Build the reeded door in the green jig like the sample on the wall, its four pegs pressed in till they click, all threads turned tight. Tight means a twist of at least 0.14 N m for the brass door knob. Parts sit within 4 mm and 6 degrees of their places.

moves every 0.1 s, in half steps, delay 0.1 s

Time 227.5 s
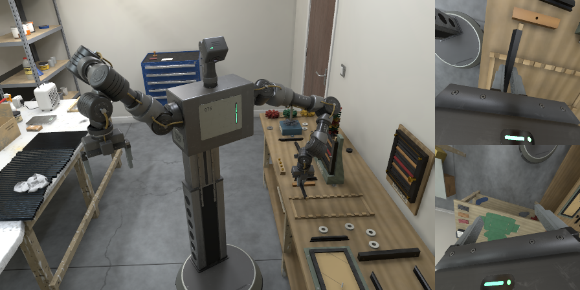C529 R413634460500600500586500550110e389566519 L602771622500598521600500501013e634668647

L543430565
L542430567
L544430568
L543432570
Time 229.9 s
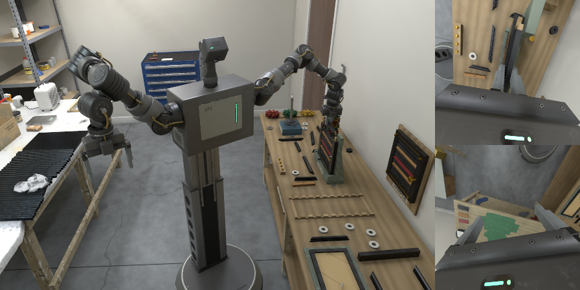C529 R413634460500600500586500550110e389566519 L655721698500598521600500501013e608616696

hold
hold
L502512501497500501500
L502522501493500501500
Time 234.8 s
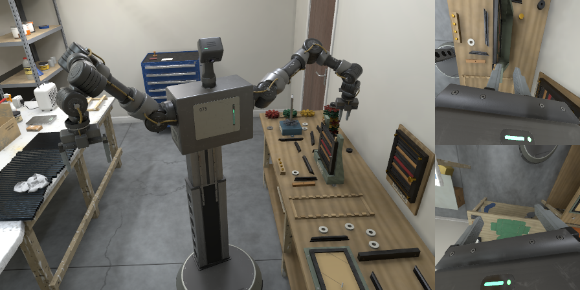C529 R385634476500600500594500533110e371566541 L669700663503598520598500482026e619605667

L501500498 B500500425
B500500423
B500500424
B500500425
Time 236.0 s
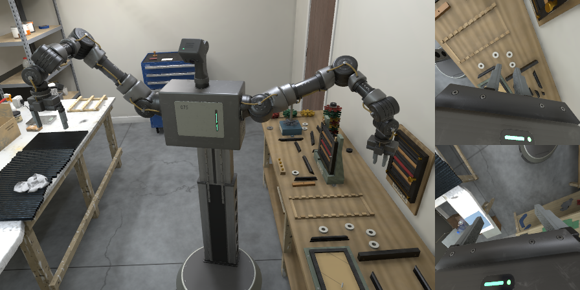C529 R328634548500600500597500477110e351566608 L668700553514598516574500432026e628605587

R502500496 L503502504
hold
L500500500
hold
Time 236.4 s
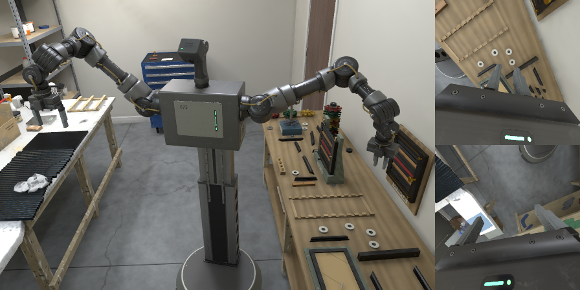C529 R328634549500600500597500476110e351566608 L668700552514598515573500431026e628605587

R499500502
hold
hold
hold
hold
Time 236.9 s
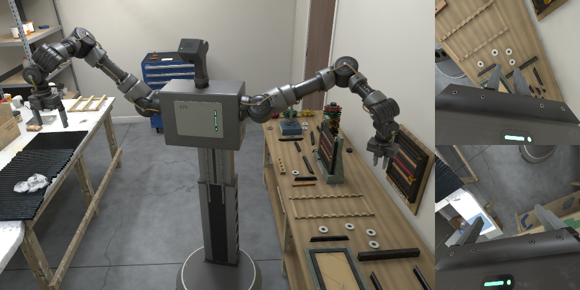C529 R328634550500600500597500476110e351566608 L667700552514598515573500432026e628605587

R500504500 L500504500
R500514500e500514500 L500514500e500514500
R500528500e503528499 L500526500e500528500
R500538500e503538499 L500536500e500538500
R500544500e497544501 L500546500e500544500
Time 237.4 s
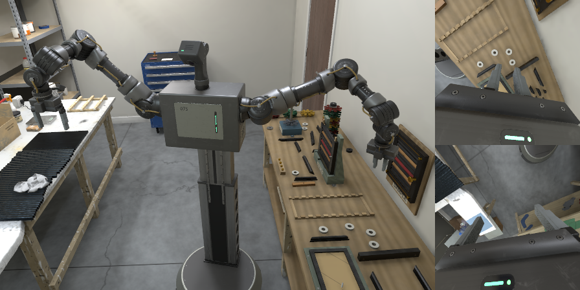C529 R328639549500600500597500476110e351572608 L668705552514598515573500432026e628610587

R500552500e494548503 L500554500e503548499
R500546500e497544501 L500546500e501544498
R500542500e497542501 L500542500e500542500
R500540500e500540500 L500538500e499540502
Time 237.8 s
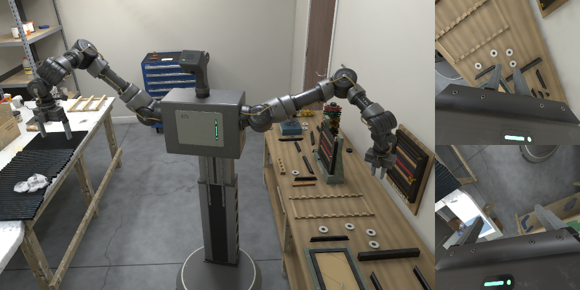C529 R328648549500600500597500476110e351580609 L668714552514598515573500432026e629618587

R499540502e500540500 L498538499e500540500
R500538500e500540500 L500538500e500538500
R500540500e500540500 L500542500e500540500
R500542500e500540500 L500540500e500540500
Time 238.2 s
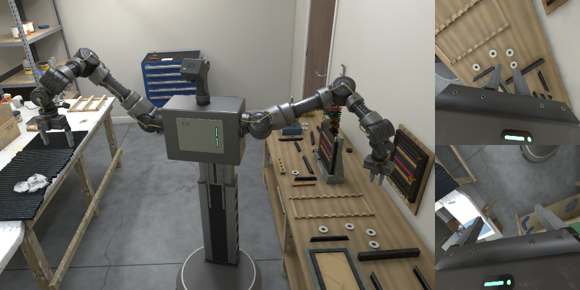C529 R328658549500600500597500476110e350591609 L667724552514598515573500432026e629629587

R500540500e500540500 L500540500e500540500
R500538500e500538500 L500536500e499538502
R500536500e503538499 L500536500e499538502
R499540502e500540500 L500540500e500540500
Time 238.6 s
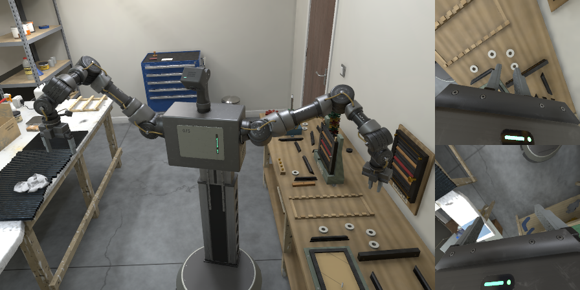C529 R328667549500600500597500476110e350599609 L667733552514598515573500432026e629638587

R500538500e500540500 L500540500e500540500
R500536500e503538499 L500536500e499538502
R500530500e508534497 L500528500e496534503
R500518500e508524497 L499518502e497524501
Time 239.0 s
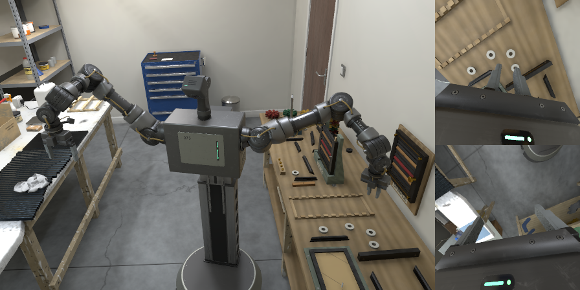C529 R328676549500600500597500476110e351608609 L668742552514598515573500432026e628646587

hold
hold
hold
hold
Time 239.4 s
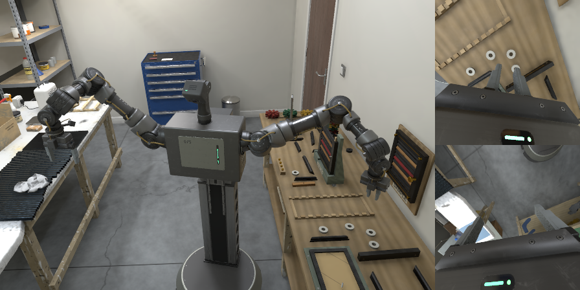C529 R328677549500600500597500476110e352609608 L667743552514598515573500432026e628647587

hold
L509516482500508500500
L519530465499516497504
L527544449500524496500
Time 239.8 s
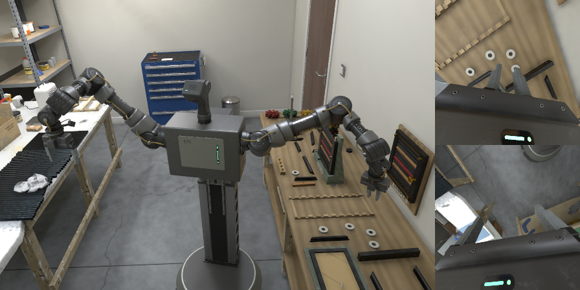C529 R328677550500600500597500476110e352609608 L669745549515598515570500429026e629650584

L534554434500530496508
L539558430500534496500
L541556431501534494503
L541558431502534492500
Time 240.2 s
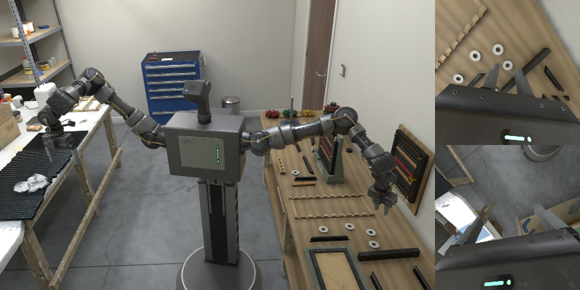C529 R328677549500600500597500476110e352609608 L676757536521597511552499414037e632660570

L541560434502534492500
L541564438502534492500
L543568444502534492500
L541570452502532492500
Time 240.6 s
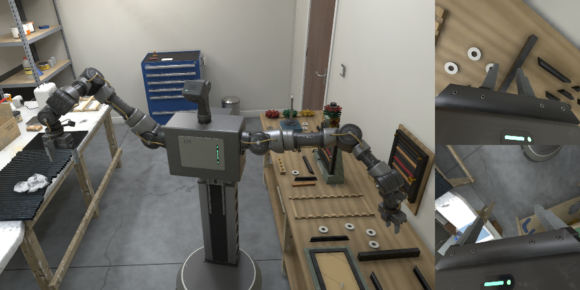C529 R328677549500600500597500476110e352609608 L685770521528596507528498404037e632675557

L537568463502530492500
L529556475502524492500
L520540483501516494500
L511518492502508496500
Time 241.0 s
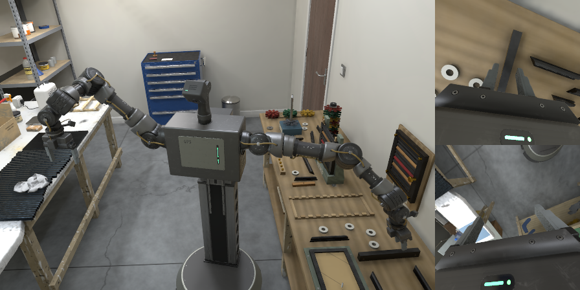C529 R328677549500600500597500476110e352609608 L693784514533594502508500400037e630689549

L503504499
hold
hold
hold
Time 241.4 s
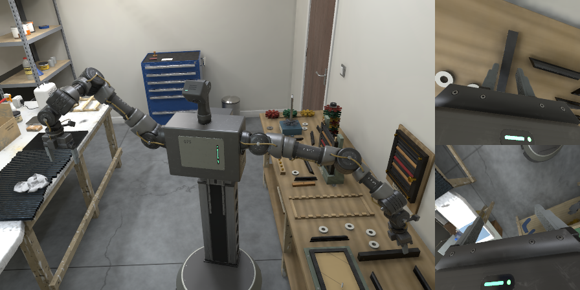C529 R328677549500600500597500476110e352609608 L693786514534594503506500400037e630690548

hold
L501512503
L499526506
L498532504498500499500
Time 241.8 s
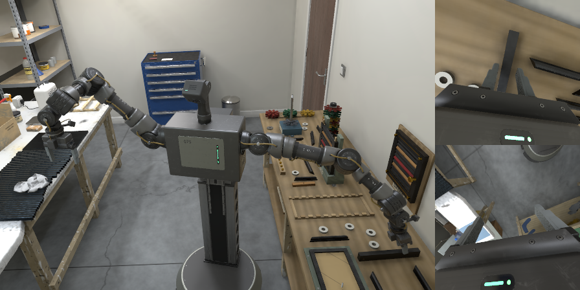C529 R328677549500600500597500476110e352609608 L693788515534594502506500400037e629691548

L500530500
L500528500
L500524500
L500514500
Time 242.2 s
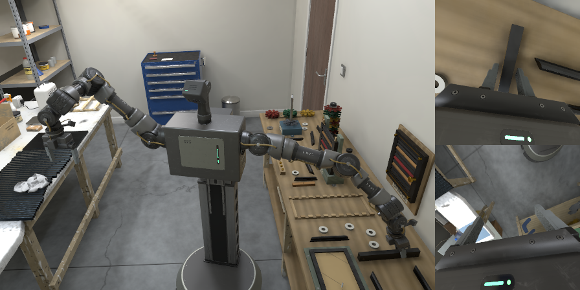C529 R328677549500600500597500476110e352609608 L693794515534594502506500400037e629695547

hold
hold
L499498502500500500463
hold
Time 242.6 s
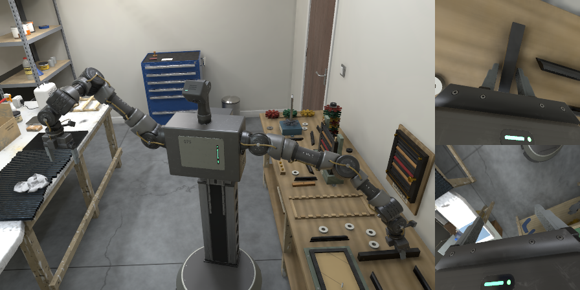C529 R328677549500600500597500476110e352609608 L693795515534594502506500400037e628696547

L500500500
hold
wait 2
L500496500
L500480500
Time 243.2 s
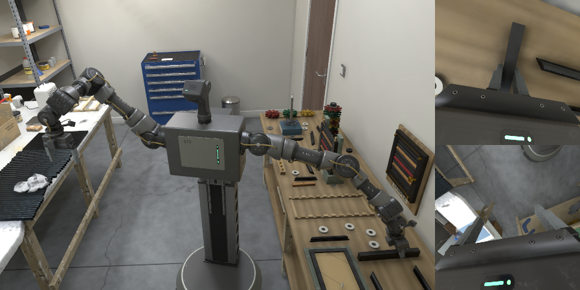C529 R328677549500600500597500476110e352609608 L693795515534594502506500400022e628696547

L500460500
L500452500
L499456502
L499474502
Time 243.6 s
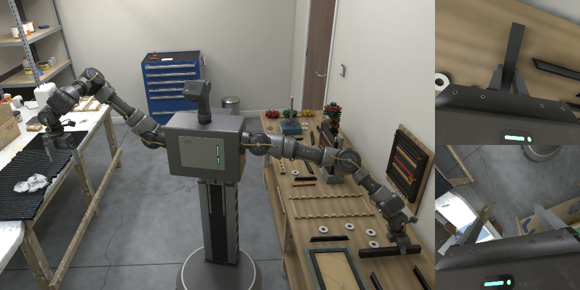C529 R328677549500600500597500476110e352609608 L693787515535594502506500400022e630689549

hold
hold
R500500500
L496494498
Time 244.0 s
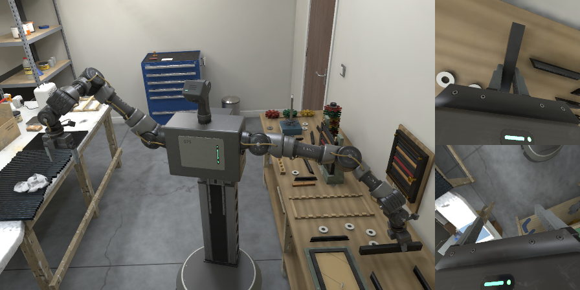C529 R328677549500600500597500476110e352609608 L693785515535594502506500400022e630688550

L483474493
L468454488
L454434480
L445418476
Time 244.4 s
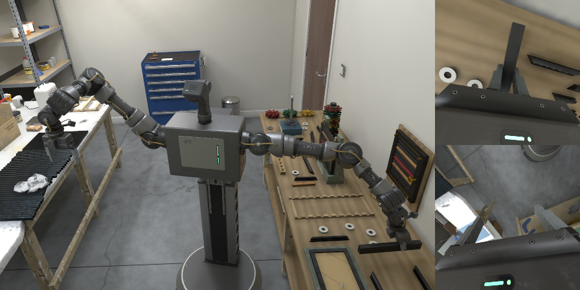C529 R328677549500600500597500476110e352609608 L689779513535594502506500400022e631680553

L440410476
L439410475
L439410475e501474519
L441412474e500482509
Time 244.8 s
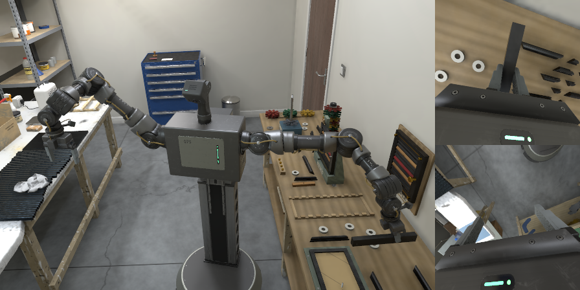C529 R328677550500600500597500476110e352609608 L676759507535594502506499400022e632670559

L440410473e496476498
L440412476e491460486
L442416477e485440485
L444420478e478424482
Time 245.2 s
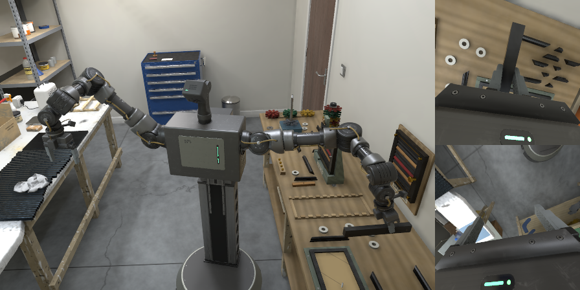C529 R328677549500600500597500476110e351609608 L665742502535594502506499400022e631665558

L442418477e469412477
L440414473e457398475
L438412472e444388473
L435410473e434388475
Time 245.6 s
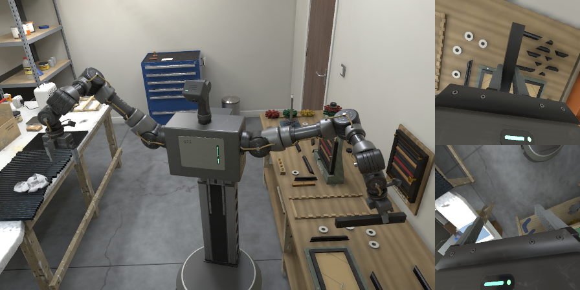C529 R328677549500600500597500476110e352609608 L652724497535594502506500400022e625646554

L437412474e426394477
L440416476e423404480
L452430479e439434486
L465448484
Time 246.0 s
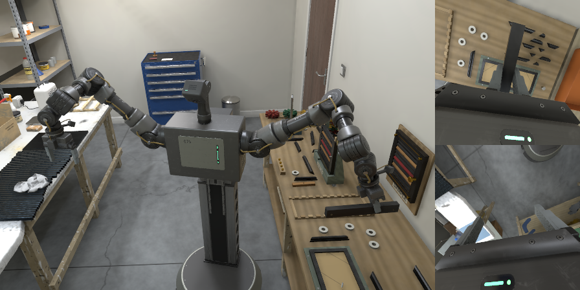C529 R328677549500600500597500476110e351609608 L638705491535594502506500400022e609623548

L482470491
hold
hold
hold
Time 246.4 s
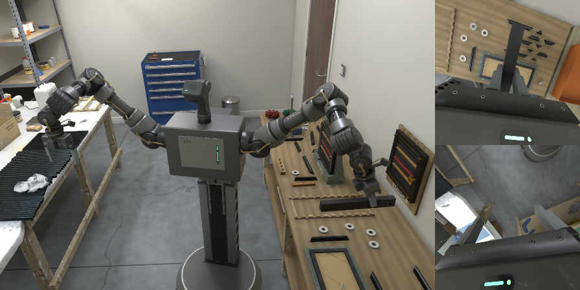C529 R328677549500600500597500476110e351609608 L634698489535594502506500400022e603618547

hold
B500500502
B502500507
B503500514
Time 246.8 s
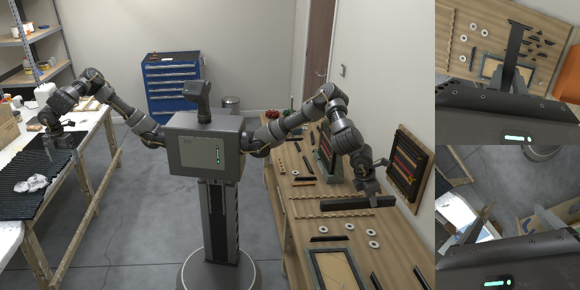C529 R328677549500600500597500477110e351609607 L634698489535594502507500400022e604618548

B504500522
R502500496 B506500528
L502500501 B508500534
B509500540
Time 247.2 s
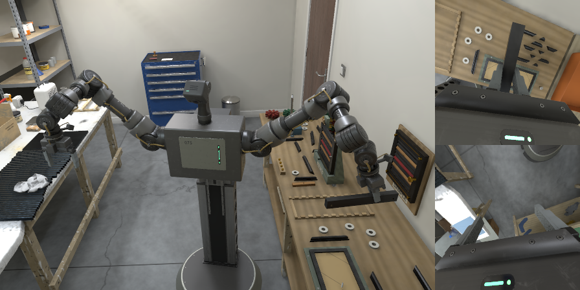C529 R332677536500600500599500484110e352609594 L642698498534594504514500401022e608618556

B510500547
R501500498 L501500503 B511501551
B512501556
B513501560
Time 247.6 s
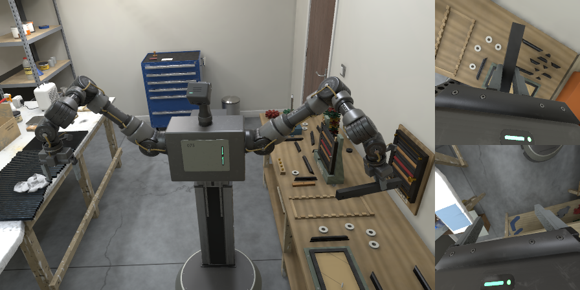C529 R344677510500600500600500498110e355609569 L656698519533594509528500404022e614618572

B514501565
L500498500 B515501570
B516501572
R502500501 B517501576
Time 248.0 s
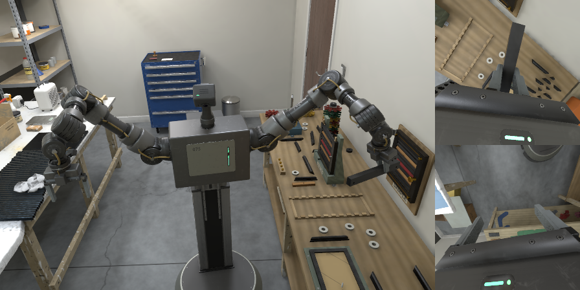C529 R367677478500600500598500519110e366609537 L670698551531594516547500412022e619618594

B517501578
L501500503 B517502581
B517502583
R502498501 B518502582
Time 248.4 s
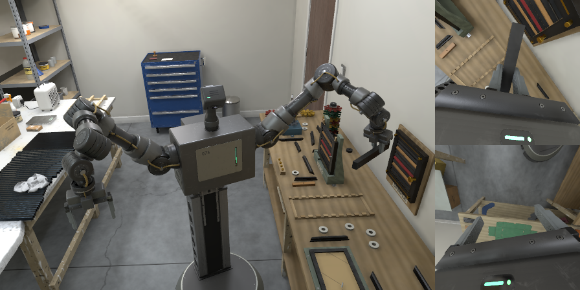C529 R402677446500600500591500542110e387609503 L678698592526594523568500426022e617618622

B518502580
B518502581
L498498499 B518502582
B518502582
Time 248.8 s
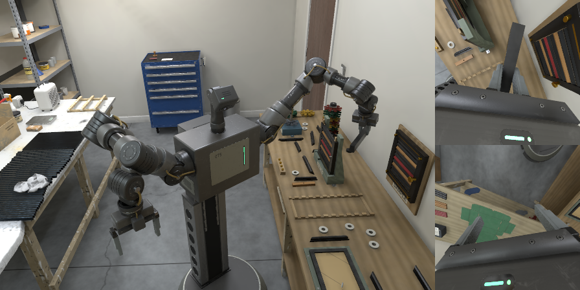C529 R445677424500600500577500564110e416609475 L675698634519594529584500445022e609618648

B517502579
B516502575
B516502573
B515502570
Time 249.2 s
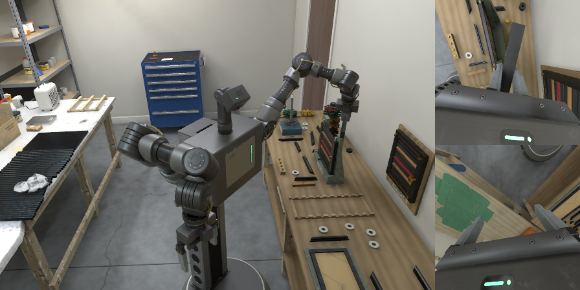C529 R485677414500600500561500579110e441609459 L665698669512594532594500465022e599618665

B514502567
R497500501 B513502562
L500498500 B512501557
B511501552
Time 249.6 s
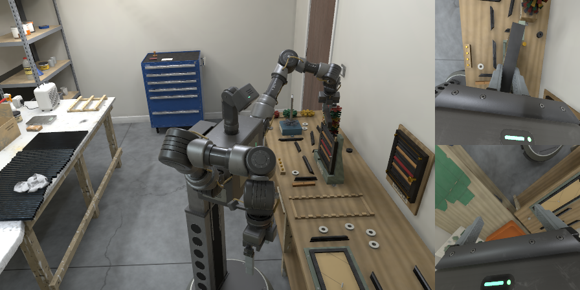C529 R529677413500600500542500591110e479609446 L646698702505594534599500487022e581618685

R496500498 L499498497 B510501549
B509501542
B508501537
B506501531
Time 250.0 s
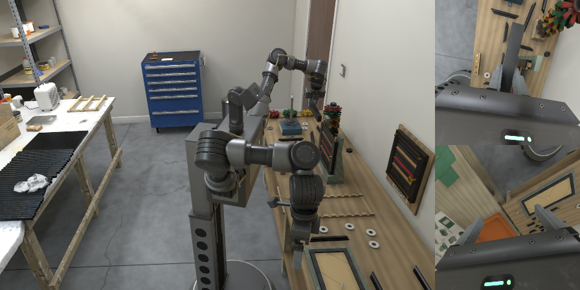C529 R553677417500600500530500595110e496609444 L632698718500594534600500500022e572618692

R498500499 B505501525
R496500498 L499498497 B504501518
R495500497 L502498496 B502501511
hold
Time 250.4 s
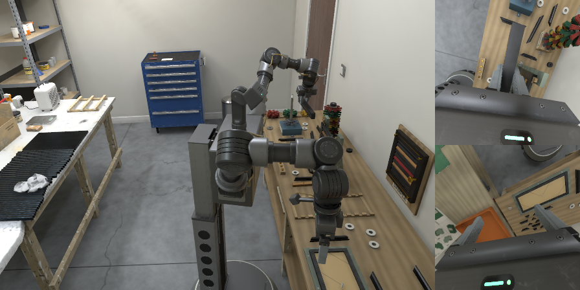C529 R567677421500600500522500597110e508609443 L623698727498594534600500508022e565618696

hold
hold
hold
hold
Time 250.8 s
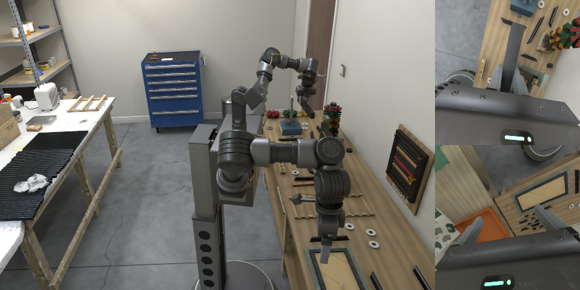C529 R568677420500600500522500598110e508609443 L623698727498594534600500508022e565618696

hold
hold
hold
L515504488 B500500500
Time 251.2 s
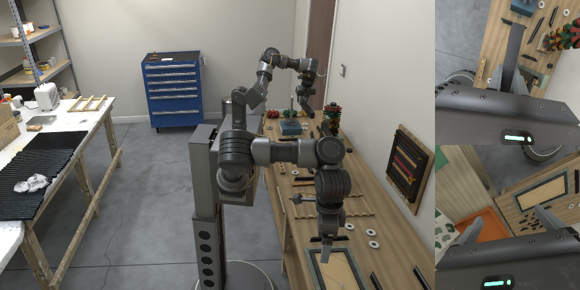C529 R568677421500600500522500598110e509609443 L622698728497594534600500508022e565618696

L534512475500502500500
L553516462500504500500
L568516452500504500500
L572518448498504499500
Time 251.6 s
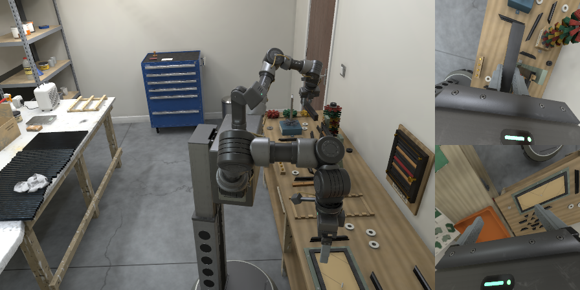C529 R568677421500600500522500598110e509609443 L629700723498594535600500507022e571618694

L571520447498504499500
L566526451498504499500
L560532459498506499500
L544530471
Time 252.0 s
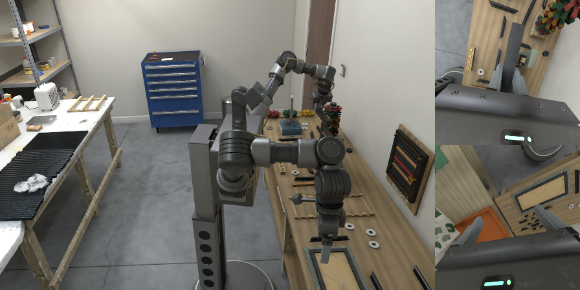C529 R568677421500600500522500598110e509609443 L646706710499594534600500504022e589622683

L528524481
L514510491
hold
hold
